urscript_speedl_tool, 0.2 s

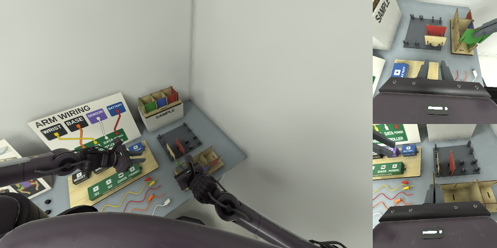R -24 611 247, -40 68 61, 84 0 55, 3. L -213 598 294, 61 69 39, 54 0 -84, 29. Base. Head 11 50. Camera 749, 0 77 64, 100 0 0

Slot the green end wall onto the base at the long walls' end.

speedl(in_tool([-0.061, -0.002, 0.058, -0.05, 0.02, 0.02]), a=5) # right
rq_move(255) # right
speedl(in_tool([0.000, 0.000, 0.000, 0.00, 0.00, 0.00]), a=5) # left
rq_move(188) # left
set_base([0.000, 0.000, 0.00])
set_head([0.00, 0.00])
